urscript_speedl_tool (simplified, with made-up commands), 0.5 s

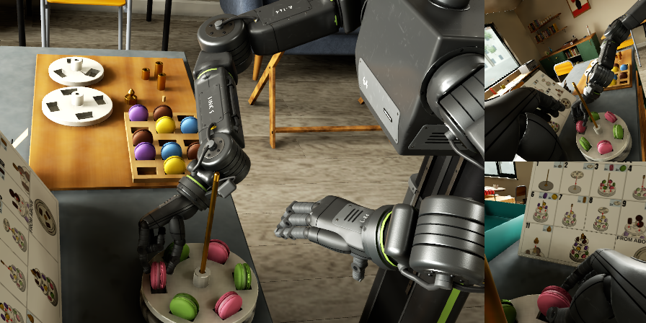R -29 728 734, 5 80 -60, -99 -5 -14, 12, tips 14 21 105, 13 54 105, 6 37 55, -8 35 49, -18 34 44. L 174 506 574, -4 93 36, 78 25 -57, 81, tips 13 10 103, 18 -89 104, 3 -90 105, -11 -90 102, -24 -88 86. Base. Camera 804, 8 57 82, 99 -14 0

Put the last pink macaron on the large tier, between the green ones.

right: speedl(in_tool([-0.006, -0.001, 0.009, 0.00, 0.00, 0.00]), a=5)
right: rq_move(255)
right: set_thumb([-0.001, -0.002, 0.000])
right: set_index([0.000, 0.003, 0.000])
right: set_middle([0.000, 0.000, 0.005])
right: set_ring([0.000, 0.000, 0.004])
right: set_little([0.000, 0.000, 0.002])
left: speedl(in_tool([0.000, 0.000, 0.000, 0.00, 0.00, 0.00]), a=5)
left: rq_move(0)
left: set_thumb([0.000, 0.000, 0.000])
left: set_index([0.000, 0.000, 0.000])
left: set_middle([0.000, 0.000, 0.000])
left: set_ring([0.000, 0.000, 0.000])
left: set_little([0.000, 0.000, 0.000])
set_base([0.000, 0.000, 0.000])
